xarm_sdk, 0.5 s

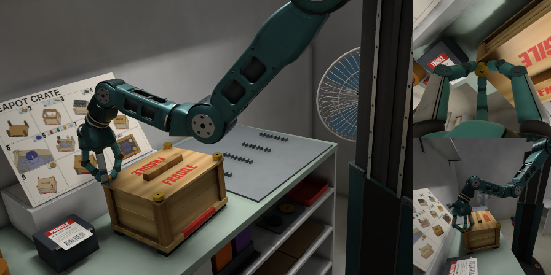R 501 -368 177, 0 0 -100, -85 52 0, 21, tips 0 -19 152, 16 9 152, -16 9 152. Base. Camera 453 574 619, -23 -90 -37, -95 29 -11
arm.set_servo_cartesian([501.3, -367.9, 176.9, -179.9, -0.2, -121.4])
arm.set_gripper_position(119)
arm.move_thumb(0.0, -18.9, 151.6)
arm.move_index(15.9, 9.2, 152.2)
arm.move_middle(-16.3, 9.4, 151.6)
base.move(0.0, 0.0, 0.0)

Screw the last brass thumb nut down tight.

arm.set_servo_cartesian([501.5, -369.1, 177.9, -180.1, -0.1, -121.5])
arm.set_gripper_position(156)
arm.move_thumb(0.0, -23.1, 150.9)
arm.move_index(18.8, 10.8, 152.0)
arm.move_middle(-19.6, 10.7, 151.5)
base.move(0.1, 0.0, 0.0)
